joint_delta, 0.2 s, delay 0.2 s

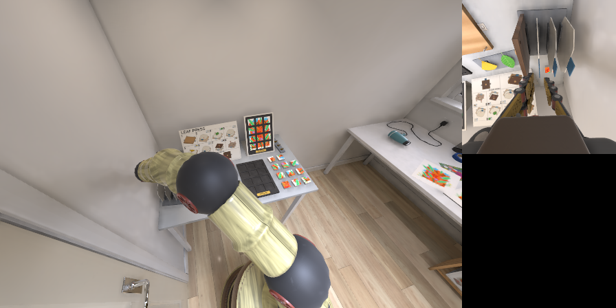R joints -51 22 26 82 -47 34 -96, 583 499 229, 56 4 -83, -5 100 1, 24. Torso joints 262. Base. Camera 56 193 932, 68 -5 -73, -6 -100 0

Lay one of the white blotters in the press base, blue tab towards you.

R500502505500493496508500 B500500500
